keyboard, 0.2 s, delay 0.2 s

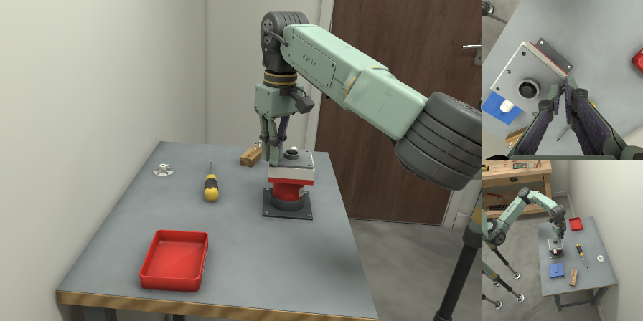R 82 334 740, 0 100 -1, -80 -1 -60, 7. Base. Camera 473, 2 43 90, 100 -4 0

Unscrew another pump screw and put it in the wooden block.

> a1 s2 q25 x7
